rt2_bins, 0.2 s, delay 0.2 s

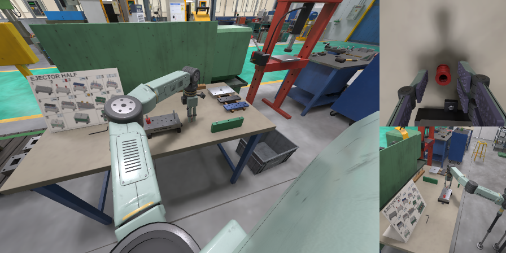R 715 -394 38, 0 0 -100, -96 26 0, 42. Base. Camera 224 -48 504, 61 -42 -67, -57 -82 0

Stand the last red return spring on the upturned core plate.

0 128 128 128 127 129 128 221 128 128 128
